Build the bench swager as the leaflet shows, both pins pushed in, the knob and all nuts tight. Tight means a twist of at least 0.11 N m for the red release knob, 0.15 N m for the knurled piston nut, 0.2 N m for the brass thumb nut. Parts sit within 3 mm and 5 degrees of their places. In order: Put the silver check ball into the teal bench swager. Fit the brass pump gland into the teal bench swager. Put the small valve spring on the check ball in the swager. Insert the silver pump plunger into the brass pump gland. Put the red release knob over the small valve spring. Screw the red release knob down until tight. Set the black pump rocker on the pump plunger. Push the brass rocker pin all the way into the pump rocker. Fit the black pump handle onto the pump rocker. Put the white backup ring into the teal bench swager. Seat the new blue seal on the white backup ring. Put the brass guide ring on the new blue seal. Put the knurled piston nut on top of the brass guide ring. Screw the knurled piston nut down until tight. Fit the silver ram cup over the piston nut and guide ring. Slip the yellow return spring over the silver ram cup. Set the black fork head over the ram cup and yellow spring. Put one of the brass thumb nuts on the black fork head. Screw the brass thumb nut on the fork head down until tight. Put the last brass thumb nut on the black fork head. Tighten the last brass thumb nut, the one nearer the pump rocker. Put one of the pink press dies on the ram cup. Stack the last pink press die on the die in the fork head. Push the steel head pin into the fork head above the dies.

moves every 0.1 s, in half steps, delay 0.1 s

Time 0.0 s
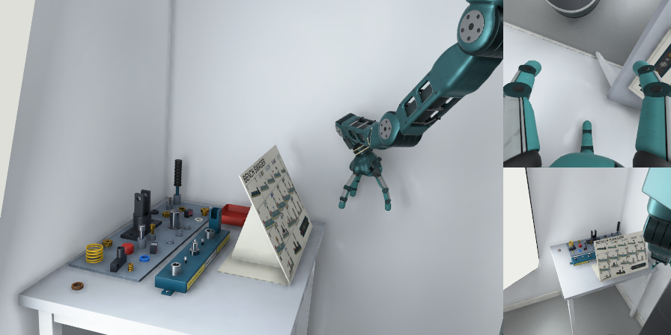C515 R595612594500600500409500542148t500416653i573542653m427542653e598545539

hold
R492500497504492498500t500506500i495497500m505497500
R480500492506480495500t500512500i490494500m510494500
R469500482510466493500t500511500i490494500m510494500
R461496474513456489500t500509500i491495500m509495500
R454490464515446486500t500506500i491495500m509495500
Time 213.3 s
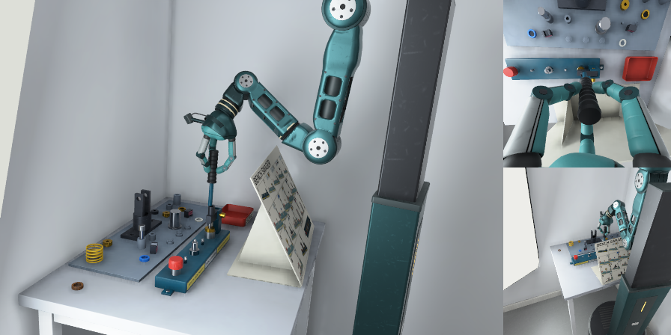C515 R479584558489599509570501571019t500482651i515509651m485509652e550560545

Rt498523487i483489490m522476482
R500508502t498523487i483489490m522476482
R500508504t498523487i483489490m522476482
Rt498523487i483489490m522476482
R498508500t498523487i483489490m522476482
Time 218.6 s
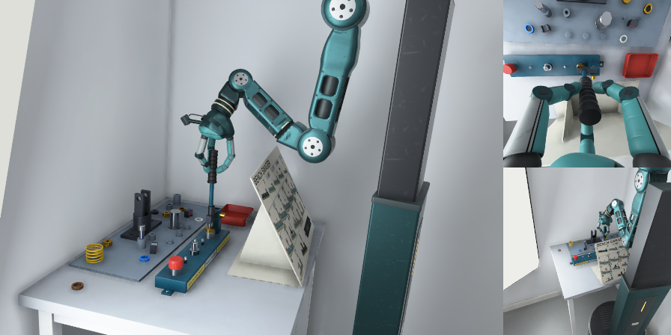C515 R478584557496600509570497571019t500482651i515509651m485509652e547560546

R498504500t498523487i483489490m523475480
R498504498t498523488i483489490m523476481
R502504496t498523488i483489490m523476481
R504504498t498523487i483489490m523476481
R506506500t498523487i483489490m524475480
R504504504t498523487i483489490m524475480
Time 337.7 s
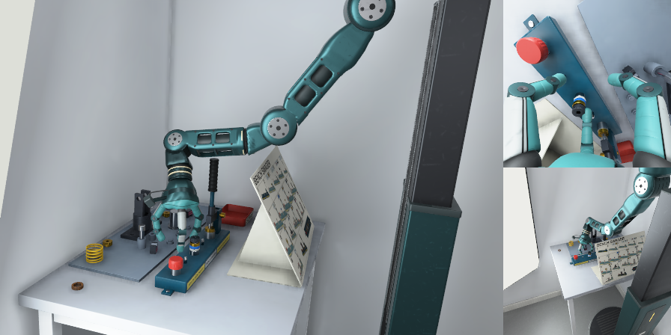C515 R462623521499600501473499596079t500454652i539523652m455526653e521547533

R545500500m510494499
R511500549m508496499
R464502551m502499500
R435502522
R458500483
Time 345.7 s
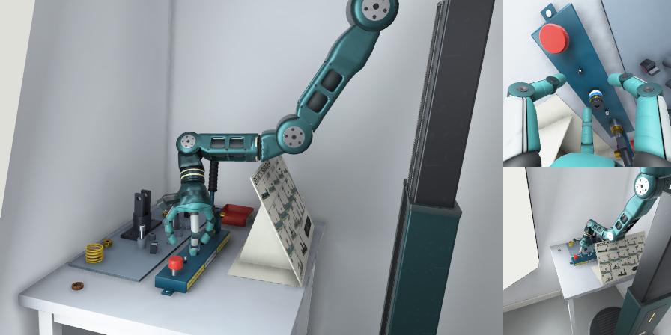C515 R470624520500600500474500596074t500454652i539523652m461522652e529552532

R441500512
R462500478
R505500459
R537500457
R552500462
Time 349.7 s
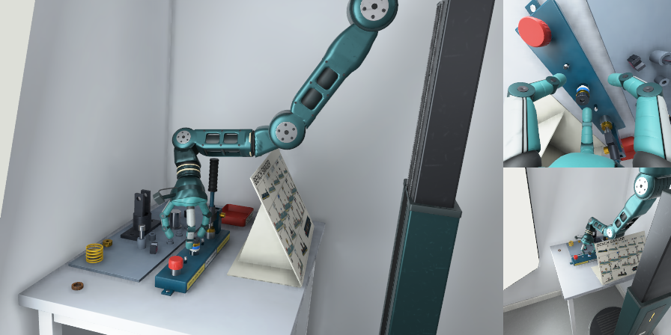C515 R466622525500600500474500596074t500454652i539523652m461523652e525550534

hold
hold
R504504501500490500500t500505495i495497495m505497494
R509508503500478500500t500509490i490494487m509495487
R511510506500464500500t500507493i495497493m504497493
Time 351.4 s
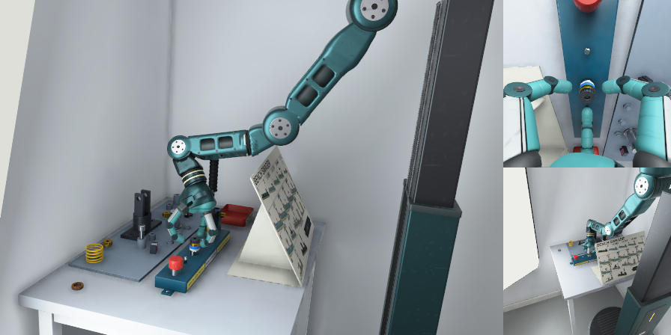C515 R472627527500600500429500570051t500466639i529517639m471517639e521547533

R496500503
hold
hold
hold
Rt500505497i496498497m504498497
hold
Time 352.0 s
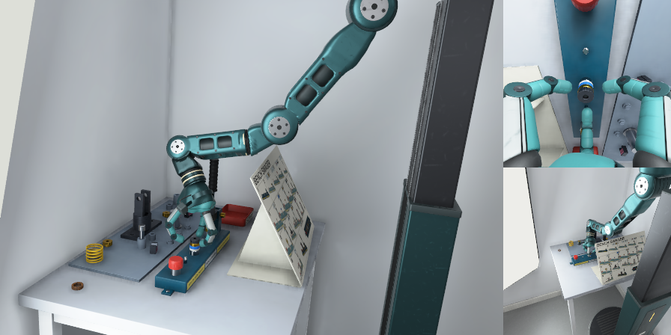C515 R471627527500600500429500571051t500466639i529517639m471517639e521547534

Ri496498498m504498498
Ri497498499m504498499
Ri495497500m504497500
Rm504498500
Rt500503500i496498500m504498500
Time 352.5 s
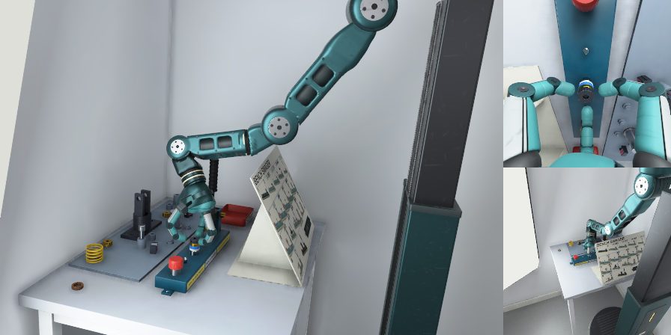C515 R471627527500600500429500571039t500471636i523513637m477513636e521547534

Rt500505500i496497500m504498500
Rt500505500i496497500m504498500
Rt500504500i496497500m504498500
Rt500504500i495497500m504498500
Rt500504500i495497500m504498500
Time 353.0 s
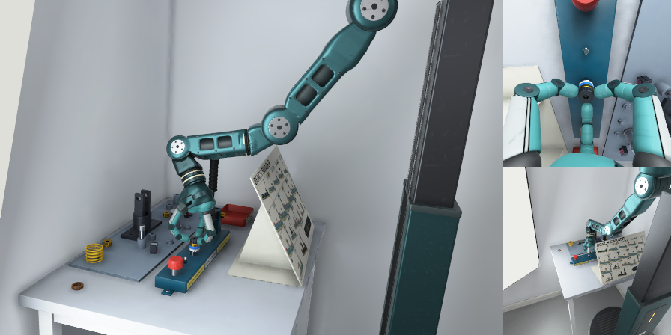C515 R471627527500600500429500571026t500477637i517510637m482510636e521547534

Rt500504500i495497500m504498500
Rt500499500i500500499m504498500
Rt500503498i495497497m504498498
Rt500509494i487493490m511493491
Rt500513492i483490487m515492488
Rt500511493
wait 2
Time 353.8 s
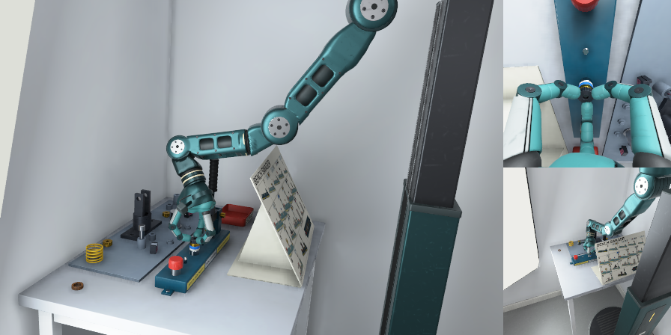C515 R471627527500600500429500571019t500480636i514508636m486508636e521547534

R502500500500508500500
R502500500500524500500
R502500500500536500500t500511493i483490487m515491488
R502500500500540500500t500513492i482489485m517490486
R502500498500540500500t500515490i480488482m519489483
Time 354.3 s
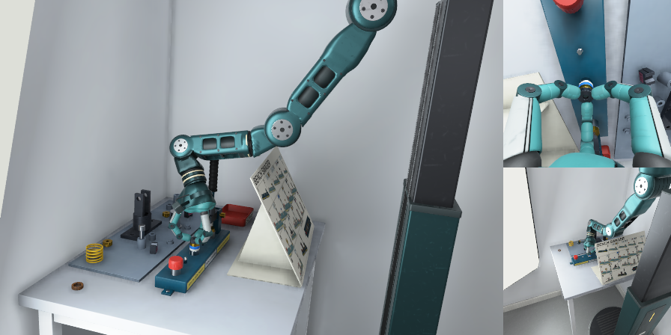C515 R471627527500600500443500582019t500480636i514508636m486508636e523548534

R502500498500542500500m520489482
R502500498500542500500i479488482
R500500498500542500500
R500500498500534500500
hold
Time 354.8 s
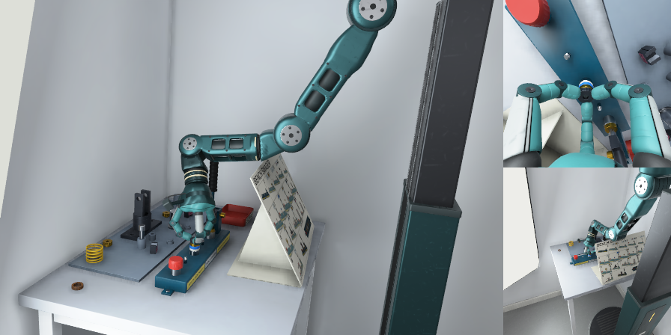C515 R471627527500600500474500597019t500480636i514508636m486508636e529551535

hold
hold
Rt500508495i488493492m511494492
Rt500500501i499500500m501500500
Rt500499500i501500500m499500500
Rt500498500i502501500m499501500
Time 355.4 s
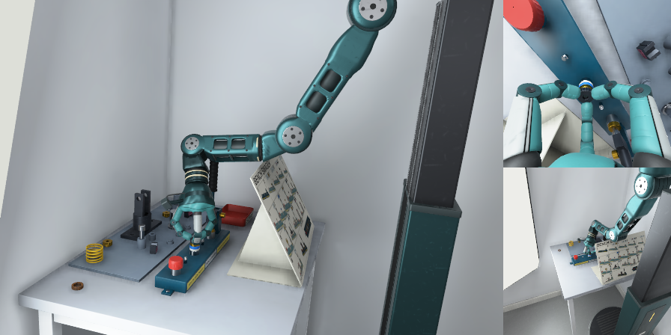C515 R471627527500600500478500598020t500480636i515508637m485508636e530552535

Rt500497500i502501500m498501500
Rt500497500i502501500m498501500
Rt500496500i506504500m494504500
Rt500498500
Ri504502500m496502500
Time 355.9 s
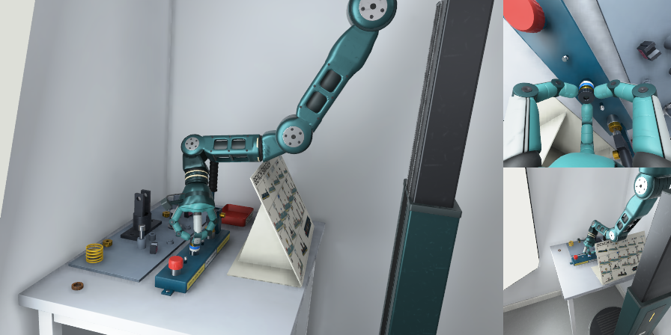C515 R471627527500600500478500598030t500475636i519511637m481511637e530552535

hold
R500494500
R500484500
R500476500
R500470500
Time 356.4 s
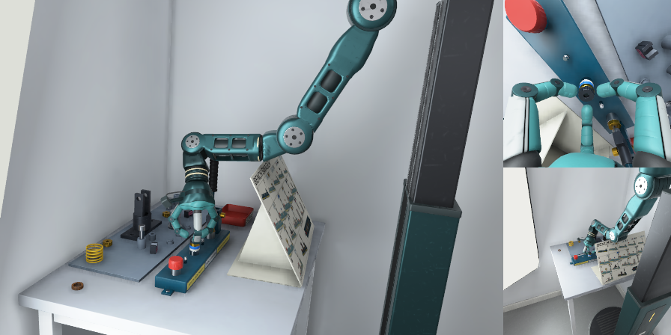C515 R471625527500600500479500598034t500475636i522512637m478513637e531552535

R500474500
hold
hold
hold
R500504500500488500500t500501500i499499500m501499500
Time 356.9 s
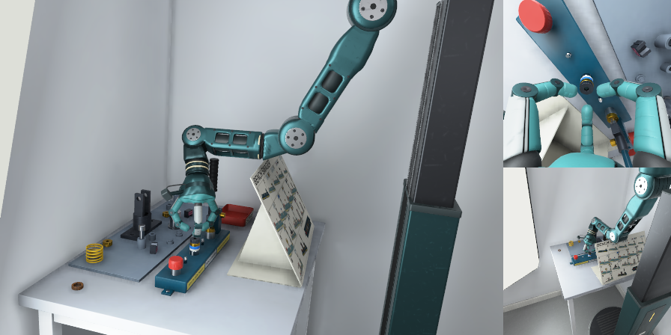C515 R471621527500600500479500598034t500475636i522512637m478513637e532553534

R500508500500476500500
R500512500500468500500
R500512500500464500500
R500512500500464500500
R500512500500464500500
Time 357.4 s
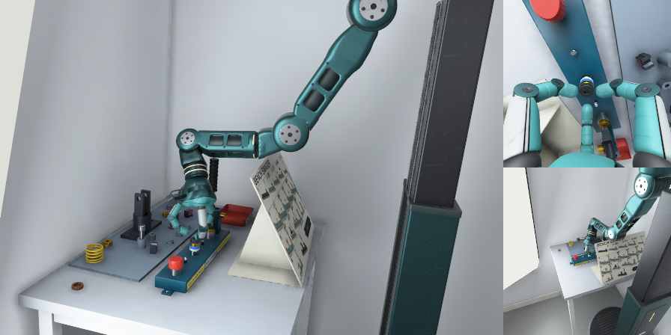C515 R471623527500600500456500590031t500476636i521512637m479512637e528551534

R502512500500466500500
R502512500500466500500
R500510500500470500500
R500508500500476500500
R500504500502486500500
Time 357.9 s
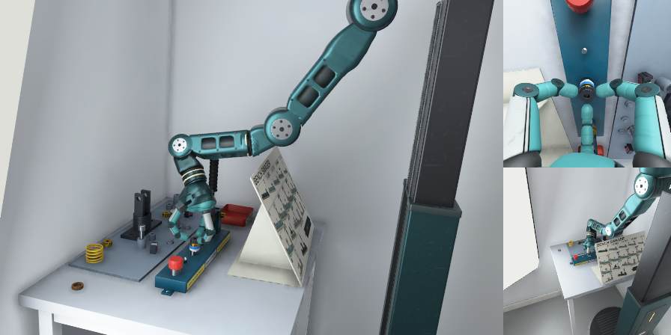C515 R471626527500600500432500573031t500476636i521512637m479512637e522548534

hold
R500500500500500500500
R500500500
R500500500
Rt500502500i497498500m503499500
Rt500505500i495497500m504497500
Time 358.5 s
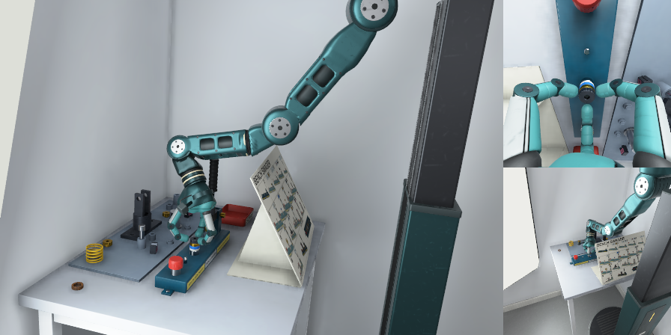C515 R471627527500600500429500571031t500476636i521512637m479512637e521547533

hold
Rt500504500i495497500m505497500
Rt500503500i499500499m505497500
Rt500503500m501500500
Rt500504497i491495494m507496495
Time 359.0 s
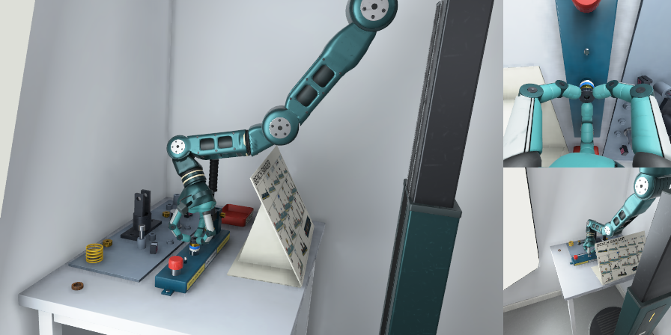C515 R471626527500600500429500571021t500482637i517510637m485509637e521547533

Rt500509493i484491489m514492489
Rt500510492i484490488m515491487
Rt500509493m515491488
R500500500500502500500i484491489
R500500500500516500500
R500500500500530500500
R500500500500540500500t500511492i483490487m517490486
R502500500500542500500t500513491i481489485m519489484
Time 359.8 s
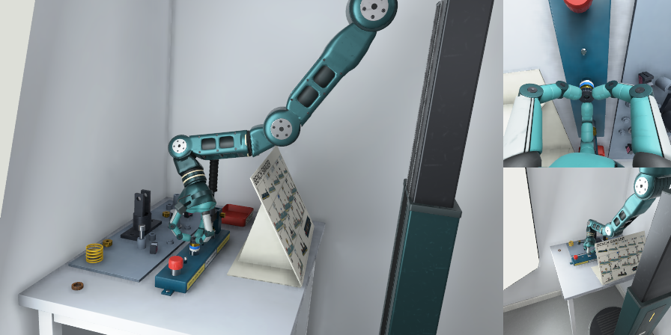C515 R471627527500600500437500577019t500482636i515509636m485509636e523548534

R500500500500542500500t500515490i480488483m521488482
R500500500500542500500
R500502500500542500500
R500502498500538500500t500514489
R500502500500526500500
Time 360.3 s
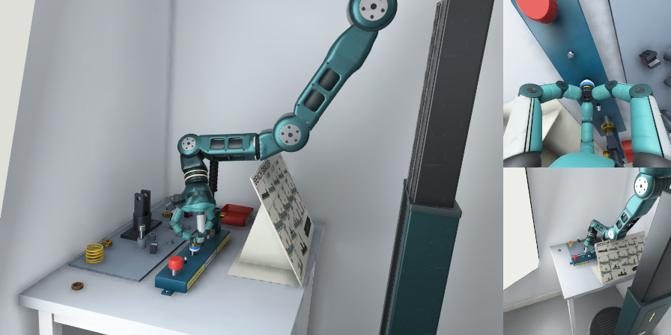C515 R472626527500600500468500595019t500482636i515509636m485509636e529551535

hold
hold
Rt500511492i484490488m516491487
Rt500504497i494496496m506497496
Rt500499500i500500501m500500501
Rt500498500i501501500m499501500
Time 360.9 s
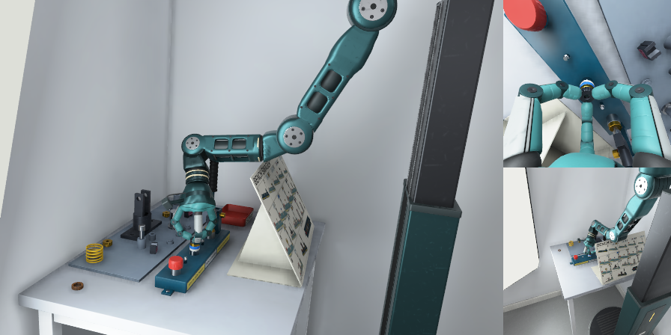C515 R472626527500600500478500598019t500482636i515509637m485509636e531552535

R500502500t500498500i502501500m498501500
Rt500497500i503502500m497501500
Rt500494500i506503500m494503500
Rt500495500
Rt500498501
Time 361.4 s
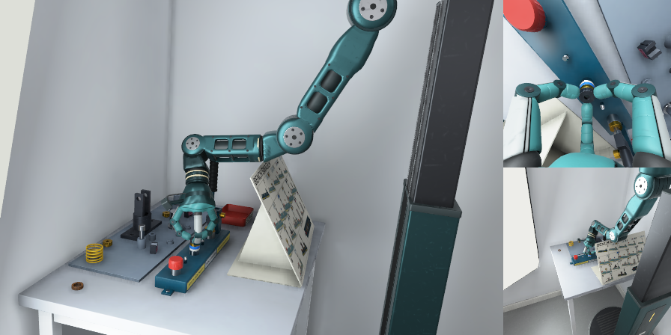C515 R472627527500600500479500598026t500478636i518511637m482510636e531552535

hold
R500498500
R500490500
R500480500
R500472500
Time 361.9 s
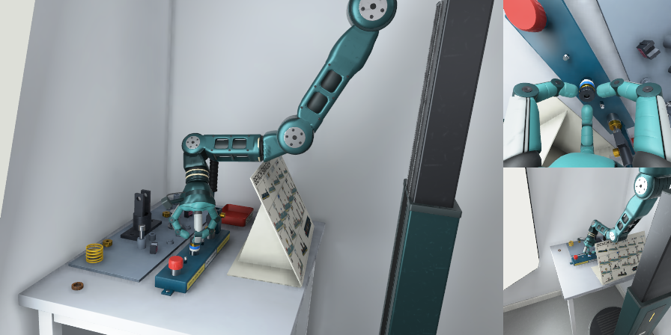C515 R472625527500600500479500598033t500476637i522513637m478512636e531552535

R500470500
R500480500
hold
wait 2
Rt500497502i502501502m498501502
Rt500486510i512507511m487507511
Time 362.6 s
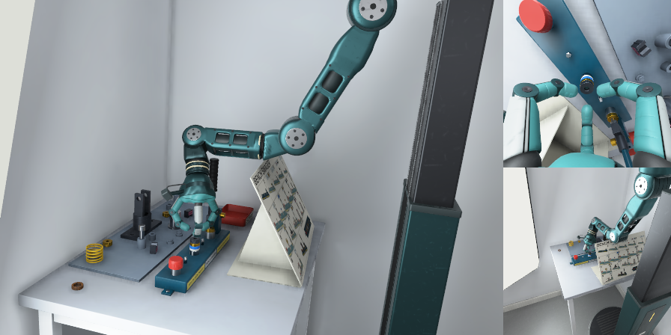C515 R471621527500600500479500598033t500476637i522513637m478512636e532553534

Rt500467516i531518517m469518517
Rt500454514i542524514m458524514
Rt500460506i538522505m462522505
Rt500473500i524514499m476514499
Rt500486498
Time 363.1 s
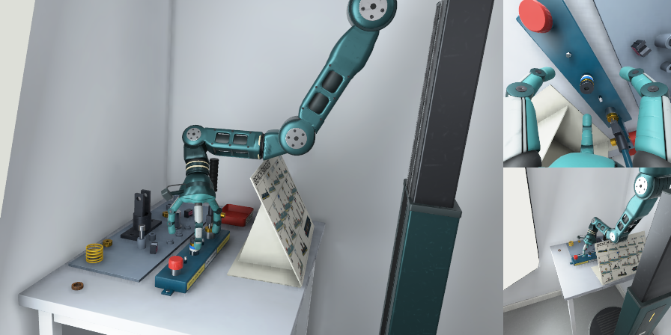C515 R471621527500600500479500598126t500430655i562536655m438536655e532553534

hold
hold
R495496507500510500500t500510500i495497500m505497500
R491494516500522498500t500514500i490494500m510494500
R488494522500528498500m510494500
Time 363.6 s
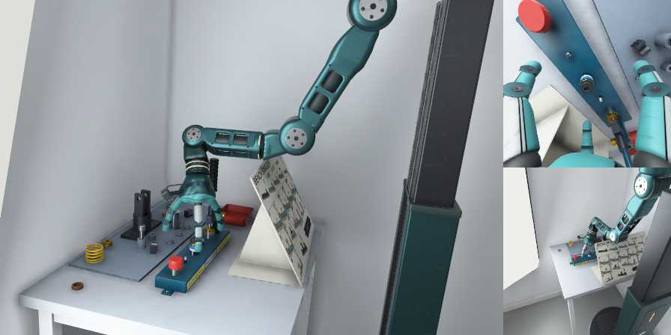C515 R471620527500600500481500598148t500418653i572541653m428541653e532553535

R486494525500530498500t500507499i492495499m509495499
R486496527500532498500t500504499i491495499m509495499
R486496527502532498500t500504500i491495500m509495500
R486498527502530498500t500505500i490494500m510494500
R486498527502530498500t500507500i489494500m511494500
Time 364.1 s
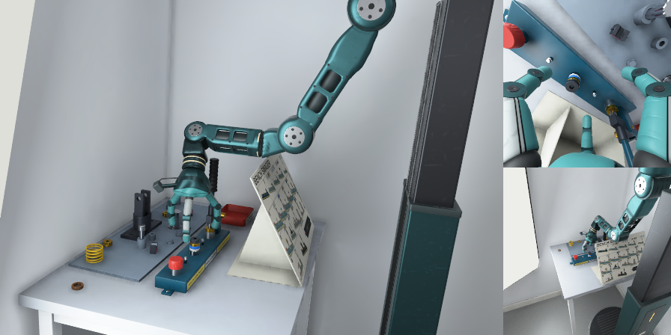C515 R468619533503600499508500600115t500433652i556533652m444532652e532552537

R486500527502532498500t500508500i490494500m510494500
R487500529504532499500t500508500i490494500m510494500
R487498529504530499500t500508500i490494500m510494500
R488498526502530498500t500508500i490494500m510494500
R488500526502530498500t500508500i490494500m510494500
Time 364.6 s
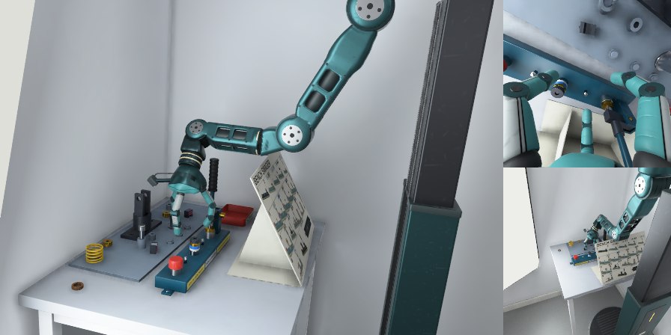C515 R464619541504600500535498594084t500444652i542524653m459524652e531552539

R489502528502532500500t500510500i490494500m510494500
R489500528502532500500t500512500i491495500m504497500
R488500526502530500500t500512500i495497500m504497500
R488500526502530500500t500512500i497498500m503498500
R491500528502530500500t500502500i495497499m505497499
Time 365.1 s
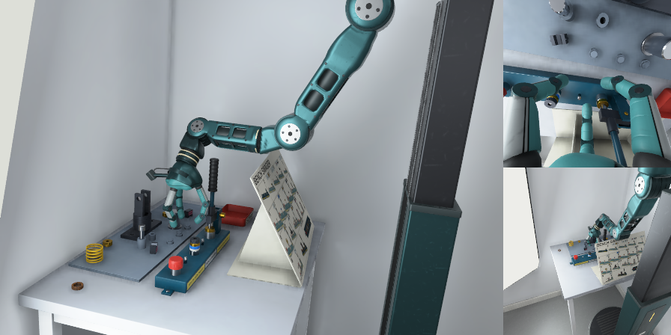C515 R461619548506600500560497580055t500460652i528516653m470517653e531551541

R491500528502532500500t500510497i484491494m517490494
R491500528500532502500t500504500i499500500m501500500
R491500528500530502500t500508498i494497498m506496498
R491502528502530500500t500499502i508505503m492505503
R491502530502530500500
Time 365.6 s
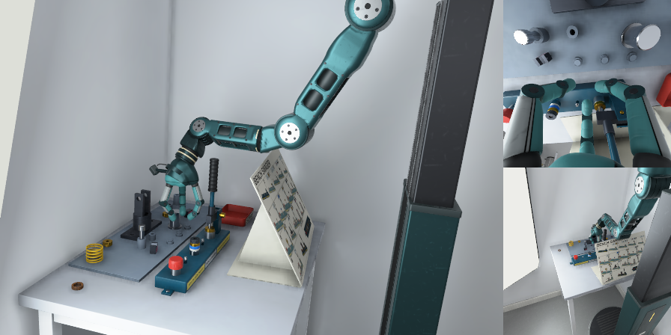C515 R459619555506600499579496561035t500471651i521512651m479512651e531551543

R491500532502532502500
R494500534500532502500t500499500
R496500535500530500500
R497500541502530500500
R500502547502530502500
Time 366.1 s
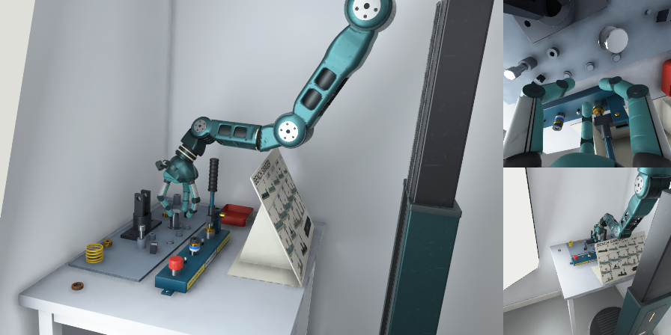C515 R457619563505600498593496536045t500469653i526515653m473515653e530551545

R501502551502532502500
R499502555502532502500
R489500551503528504500
R478498547503524504500
R467498532503518506500
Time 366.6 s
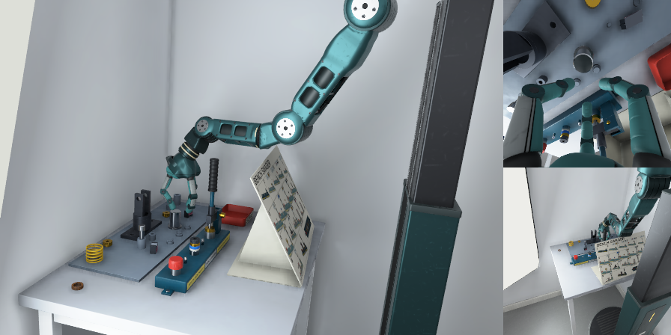C515 R456620576503600498600497509045t500469652i526515653m473515653e529549549

R463498521503512506500
R475500508
hold
hold
hold
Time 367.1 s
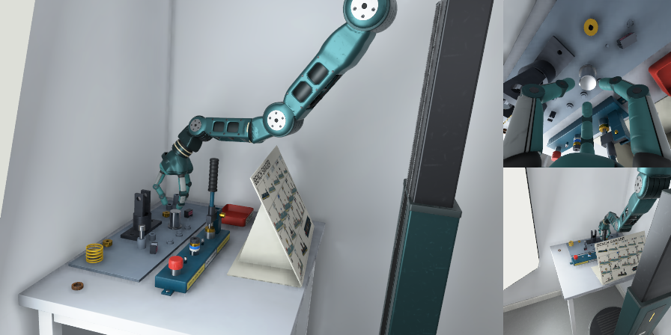C515 R450619582500600500600500500045t500469652i526515653m473515653e524545552

hold
R500514502
R499528504
R499536506
R501536504
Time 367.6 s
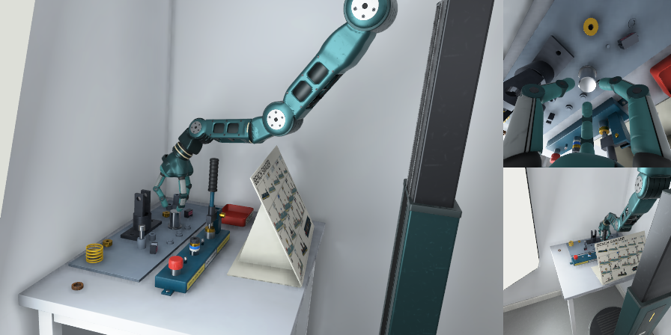C515 R450622582500600500600500500045t500469652i526515653m473515653e523545552

R500530502
R500522500
R500512500
hold
hold
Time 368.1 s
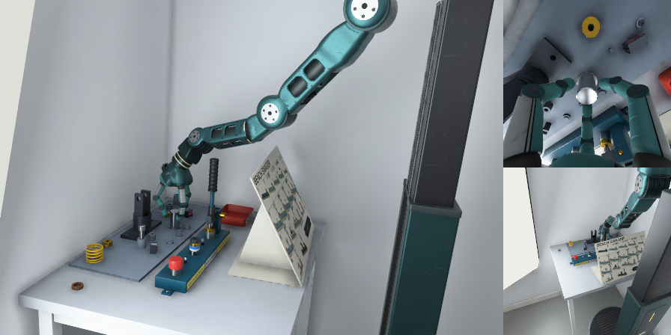C515 R450629582500600500600500500045t500469652i526515653m473515653e519542554

hold
Rt500505500i495497500m505497500
hold
Rt500505500
Rt500505500i495497500m505497500
Rt500505500i495497500m505497500
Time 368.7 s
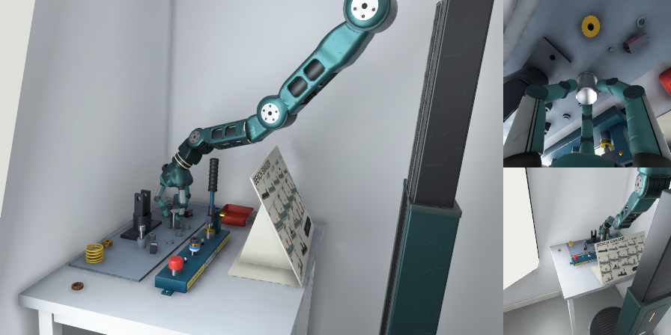C515 R450629582500600500600500500035t500474652i522513653m478513653e519542554

Rt500505500i495497500m505497500
Rt500504498i494497497m506497497
R500500500t500512494i484491491m516491491
Rt500519490i475486484m525486484
Rt500521489i474485483m526485483
R498492500t500520490
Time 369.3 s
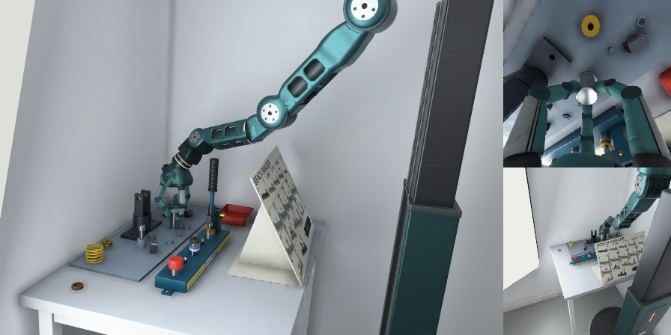C515 R450629582500600500600500500028t500478652i519511652m481511652e519542554

R500482500
R500474500
R502468500
R500470500
R502484500
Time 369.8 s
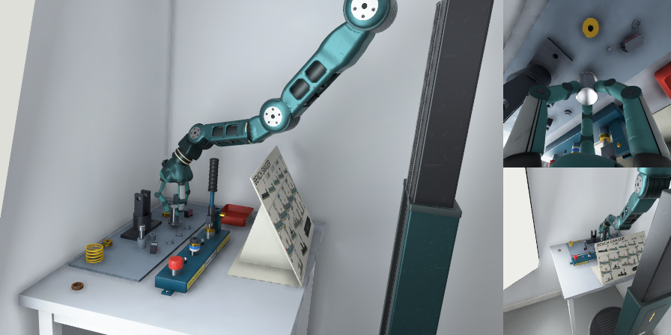C515 R450624582500600500600500500027t500478651i519511652m481511652e522544553

hold
hold
hold
R501482492500494500500
R505468481502486498500
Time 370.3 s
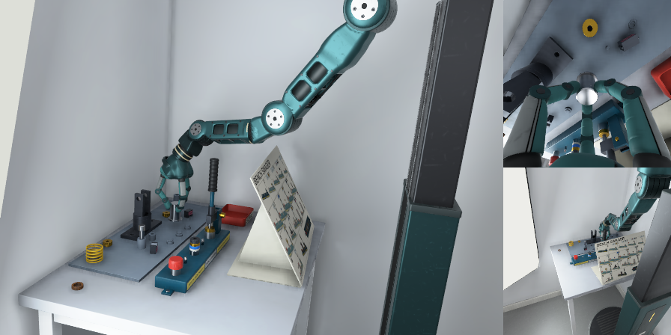C515 R450623582500600500600500500027t500478651i519511652m481511652e523545553

R512466465501472496500
R518474450499460494500
R521478433499448494500
R523478425499442494500
R529478420497436494500
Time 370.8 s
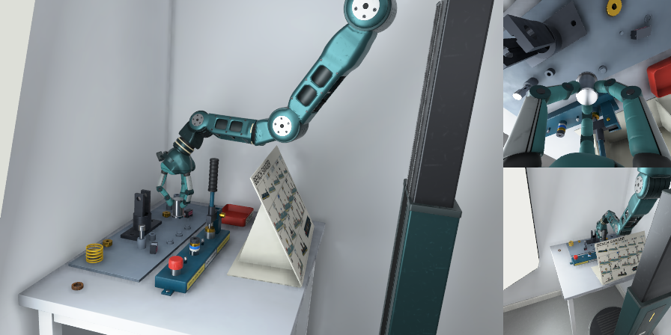C515 R454615570504600501594496533027t500478651i519511652m481511652e527548548

R530478418497434496500
R530480416497432496500
R530480416497432496500
R530478418497432496500
R530478418497434496500
